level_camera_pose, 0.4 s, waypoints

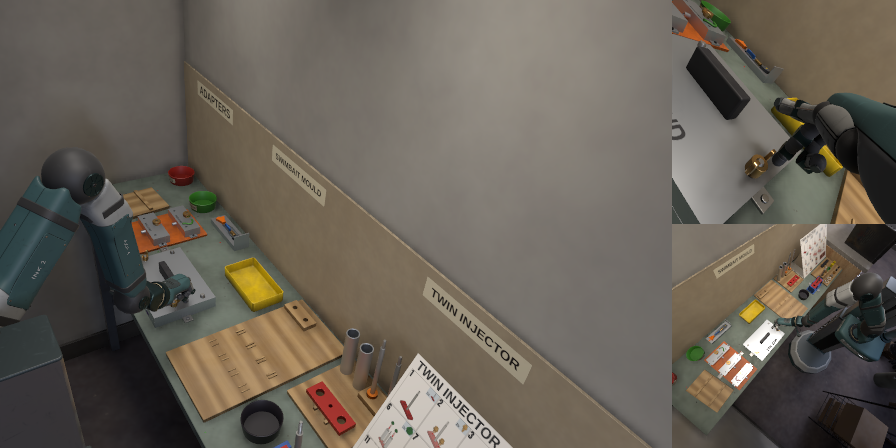R -290 1015 1044, 9 95 29, 50 -30 81, 0, tips 51 87 90, 15 60 127, 6 44 75. Base. Camera 1069, 7 57 82, 99 -12 0
R427754511509595529550470581000t500500500i500500500m500500500 B500500500

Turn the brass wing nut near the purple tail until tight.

R420754506509595529551470581000t480457489i496492498m500500501
